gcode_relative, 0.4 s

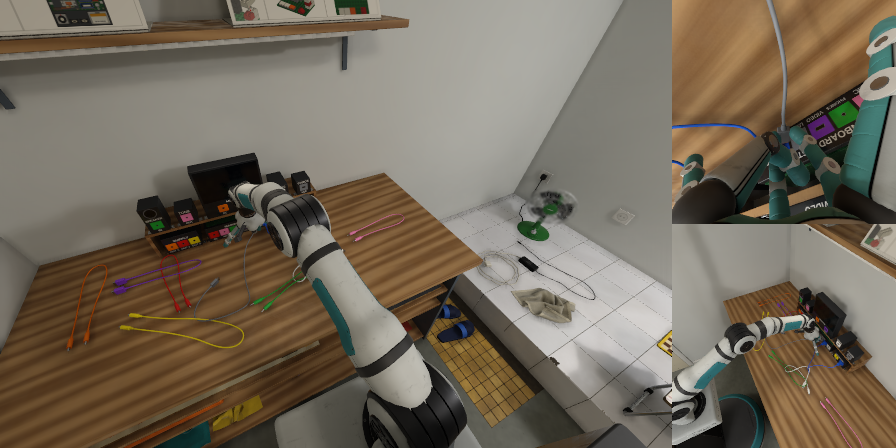R 834 149 53, 34 -1 -94, 94 -2 34, 27, tips 0 28 100, 112 -36 129, 7 15 150, -19 4 148, -112 -36 129. Base. Camera 20 154 783, 67 -30 -68, -41 -91 0

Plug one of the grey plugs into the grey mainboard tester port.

G91 G1 X-10.2 Y-14.8 Z49.4 A0.0 B0.0 C0.0 S11.8
